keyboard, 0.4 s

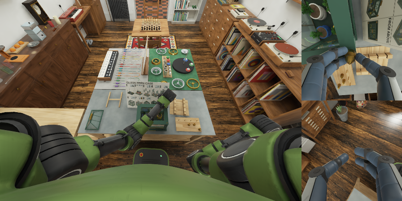R 667 616 59, 42 74 -52, -82 6 -57, 12, tips 0 -15 146, 12 14 147, -12 14 147. L 135 775 419, -1 100 -4, 29 4 96, 13, tips 0 15 145, 12 -17 146, -12 -14 146. Base. Camera 986, 0 86 51, 100 0 0

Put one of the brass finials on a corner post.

R> x1 L> d1 w1 e5 x13 thumb 0 0 2 index 0 1 -1
